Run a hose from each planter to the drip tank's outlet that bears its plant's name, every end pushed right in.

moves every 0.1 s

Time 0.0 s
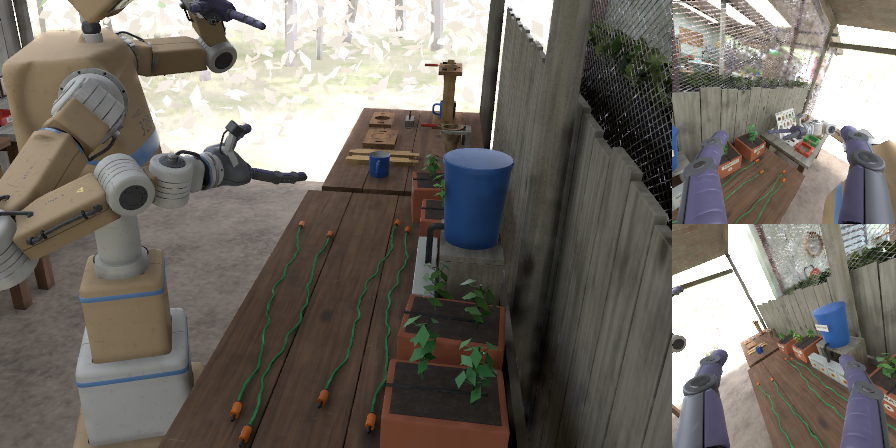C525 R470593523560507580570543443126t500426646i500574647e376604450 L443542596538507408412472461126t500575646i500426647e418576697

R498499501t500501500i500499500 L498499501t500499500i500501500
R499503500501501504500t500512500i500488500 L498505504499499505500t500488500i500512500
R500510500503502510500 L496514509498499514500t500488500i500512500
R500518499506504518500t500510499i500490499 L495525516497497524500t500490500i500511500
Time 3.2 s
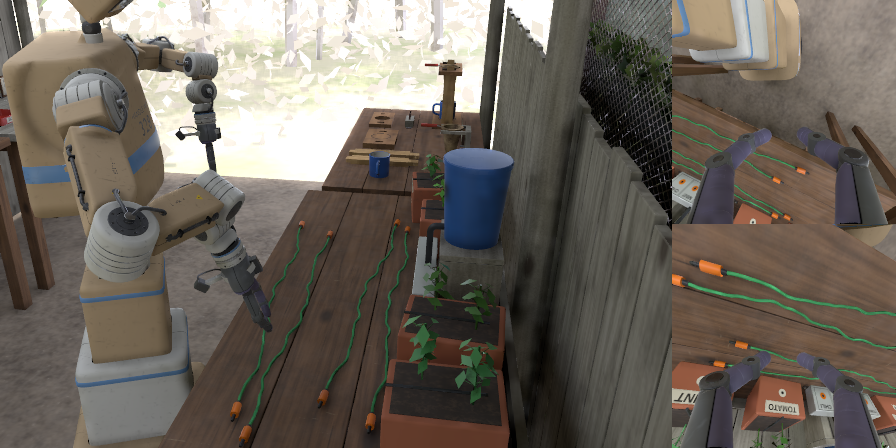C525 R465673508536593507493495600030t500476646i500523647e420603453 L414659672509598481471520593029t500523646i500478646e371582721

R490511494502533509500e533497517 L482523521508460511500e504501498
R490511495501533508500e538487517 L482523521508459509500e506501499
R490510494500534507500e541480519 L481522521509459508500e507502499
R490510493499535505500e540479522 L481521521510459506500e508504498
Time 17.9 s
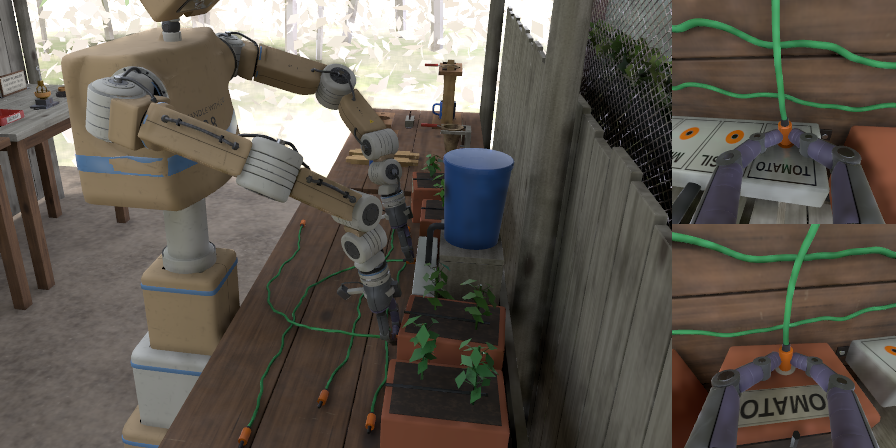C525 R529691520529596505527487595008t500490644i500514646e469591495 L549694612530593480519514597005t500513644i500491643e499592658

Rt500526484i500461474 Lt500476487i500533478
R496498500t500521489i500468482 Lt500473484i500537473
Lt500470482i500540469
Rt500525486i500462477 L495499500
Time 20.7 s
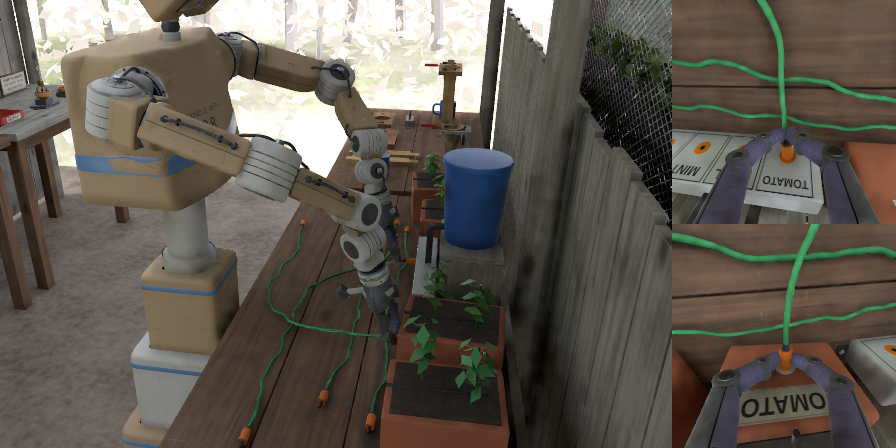C525 R529691520530595505527487595008t500490645i500514646e469591495 L540693614530593480519514597000t500508647i500496647e499591664

Lt500468479i500541468
Lt500464473i500547456
Li500547457
hold
Lt500466475i500545459
Lt500479486i500531477
L500499500t500501497i500502495
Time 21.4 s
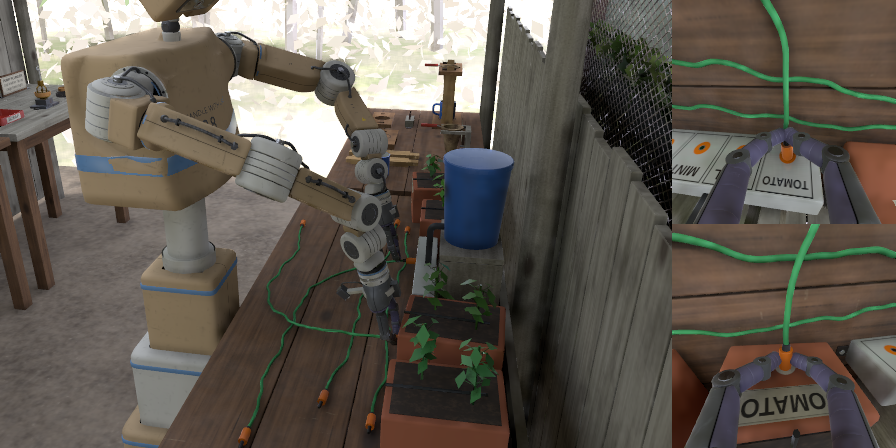C525 R529691520530595505527487595008t500490645i500514646e469591495 L540694614530593480519514597000t500507646i500496646e499591664

L501499500t500514500i500484500
L503499501t500516501i500481501
L504499500t500515502i500482502
L505499500t500505501i500493501
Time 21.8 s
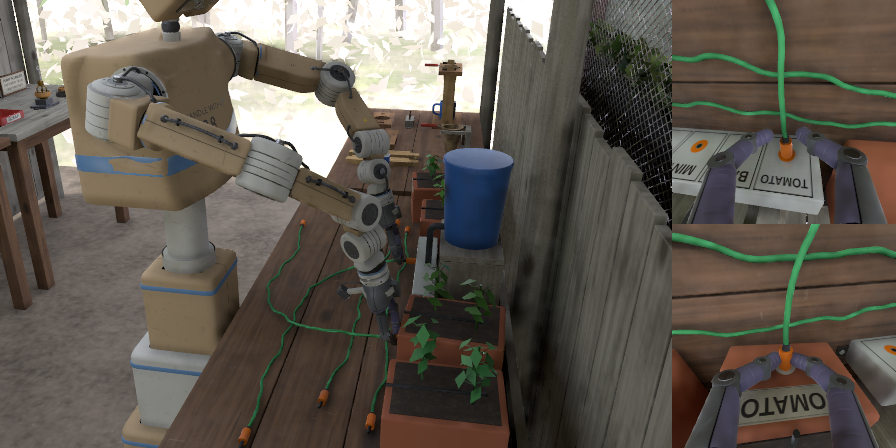C525 R529691520529595505527487595008t500490645i500514646e469591495 L542694614530593480519514597028t500523646i500479646e499591663

L507499499t500499500
L509500499t500498500i500501500
L510501498
L510501498
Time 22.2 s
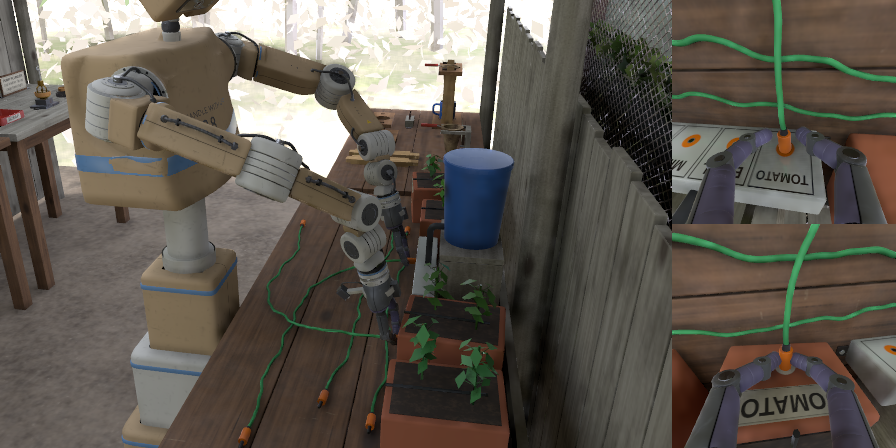C525 R529691520530595505527487595008t500490645i500514646e469591495 L547695613529594480519514597026t500522646i500479647e499592660

L509500498
L506499499
hold
L499498500
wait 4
L498498501
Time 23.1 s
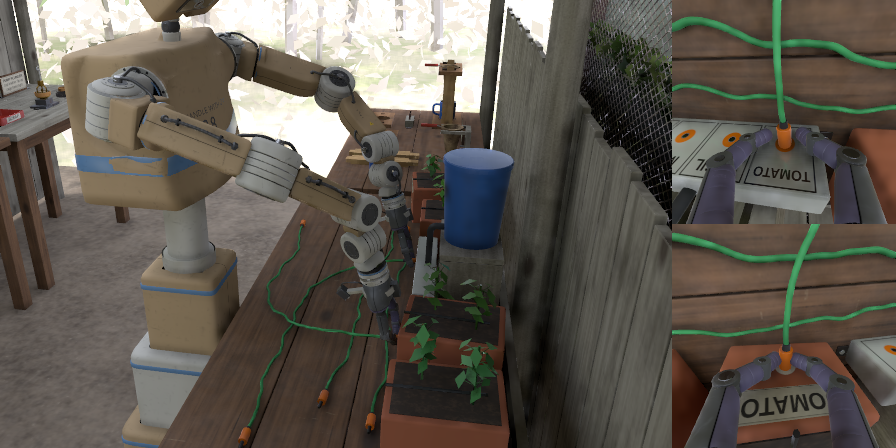C525 R529691520530595505527487595008t500490645i500514646e469591495 L549695612530593480519514597026t500522646i500479647e498593658

hold
hold
L499498500t500497500i500502500
Lt500495500i500505500
L499499500t500495500
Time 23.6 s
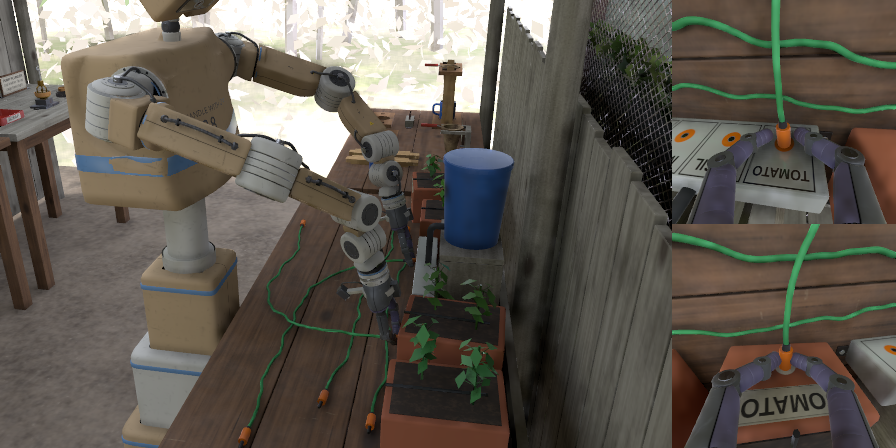C525 R529691520530595505527487595008t500490645i500514646e469591495 L549695613530593480519514597022t500519646i500480647e498593658

Lt500495500i500505500
Lt500495500i500505500
Lt500495500i500505500
Lt500499500i500501500
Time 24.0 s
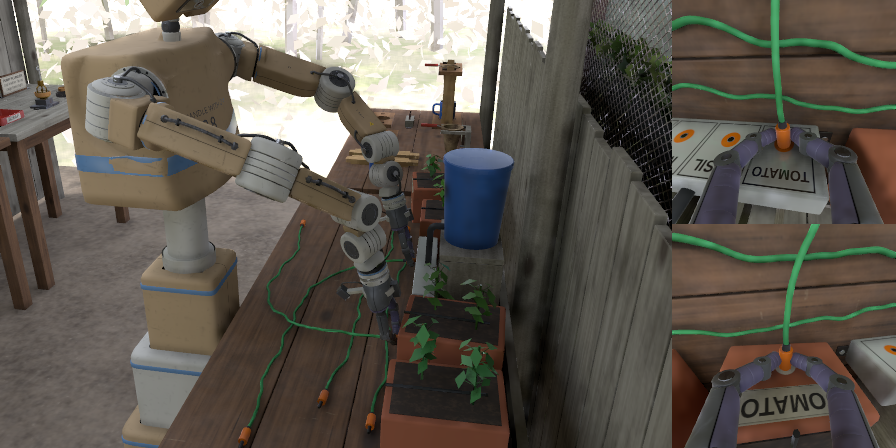C525 R529691520530595505527487595008t500490645i500514646e469591495 L549695613530593480519514597012t500514647i500485647e498593657

Lt500484492i500523489
L497498500t500470481i500542471
Lt500462472i500551456
Rt500528482i500459472 L496498500
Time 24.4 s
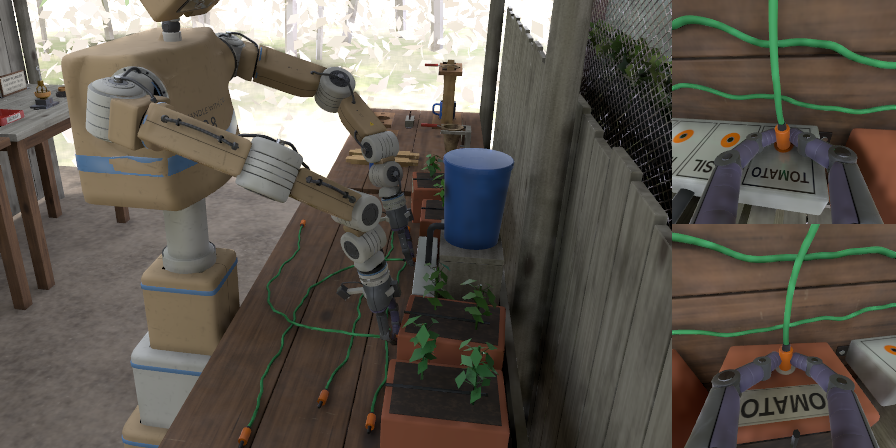C525 R529691520529595505527487595008t500490645i500514646e469591495 L549696613530593480519514597008t500511645i500487646e498593658

Rt500523487i500466480 L494498500
Rt500517491i500473486 Lt500464474
Rt500515493i500476489 L493498500
L492498500
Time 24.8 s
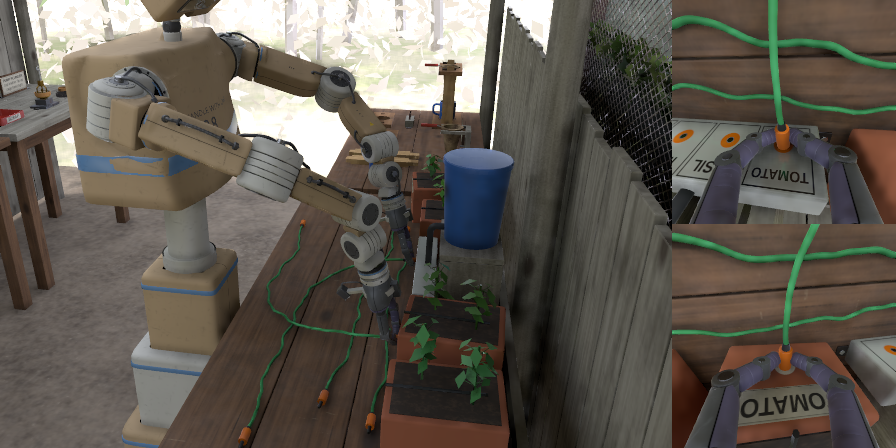C525 R529691520529595505527487595009t500489645i500514646e469590494 L549696613530593480519514597008t500511645i500487646e498593658

L491498500
L490498500
L489498500
L488498500
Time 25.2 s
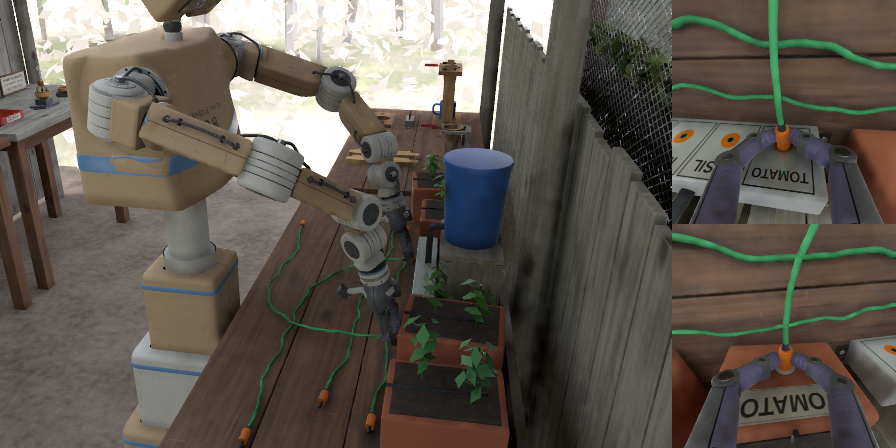C525 R529691520529595505527487595009t500489645i500514646e469590494 L549696613531593480519514597008t500511645i500487646e498593659

Rt500518491i500474487 L487498501
Rt500521489i500469483 L487498501
Rt500525486i500465479 L486498501
Rt500524486
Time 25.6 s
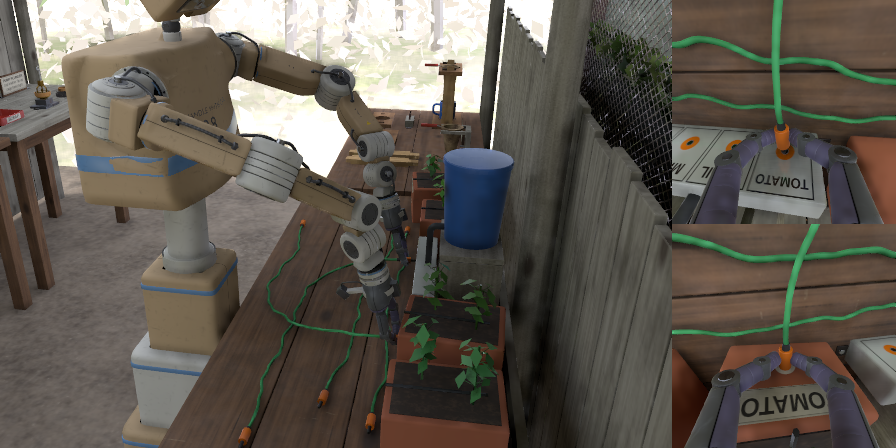C525 R529691520530595505527487595008t500489645i500514646e469590494 L545695613530593480519514597007t500511644i500486646e498593661

Rt500518491i500473486
Rt500521489i500469483
Rt500524486i500464478
Rt500519490i500471485
Rt500515493i500476489
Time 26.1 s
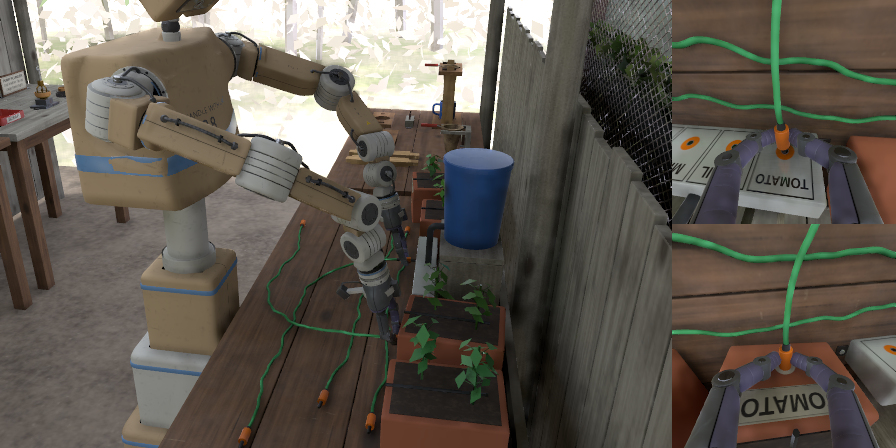C525 R529691520530595505527487595009t500489645i500514646e469591495 L546695613530593480519514597007t500511644i500486646e498593661

L494498499t500466477i500549460
L486498498t500467478i500548462
L482498489499500500500t500468479i500547464
L482498474498500500500t500469480i500546465
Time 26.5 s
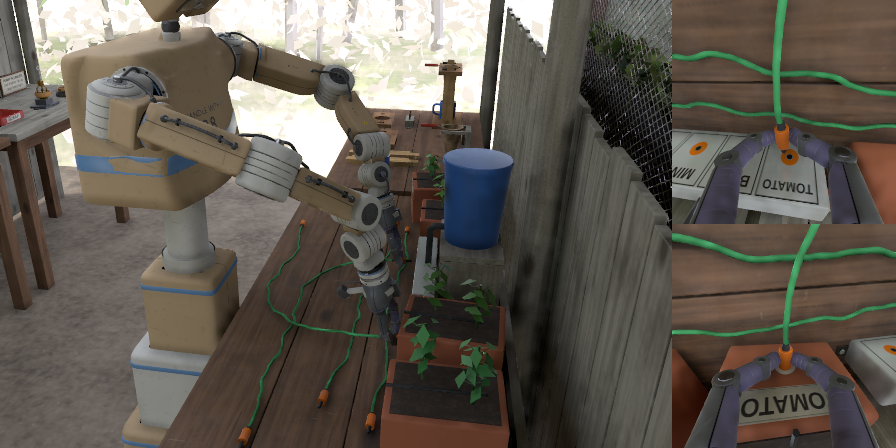C525 R529691520530595505527487595009t500489645i500514646e469591495 L541695611530593480519515597008t500511644i500486646e498593662

L484498462497501501500i500546466e501504476
L487499457496501501500e500505471
L490499459496501501500
L492499461495501501500t500470481i500545467
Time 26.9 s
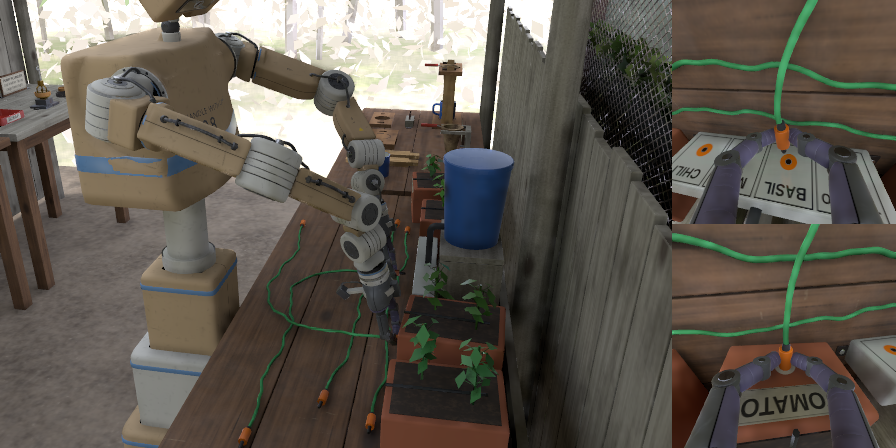C525 R529691520530595505527487595009t500489645i500514646e469591495 L536696594528593475520520596008t500511644i500486646e498595652

L495498466495500501500
L498499472495500501500
L500499479496501501500
L503499487497501500500
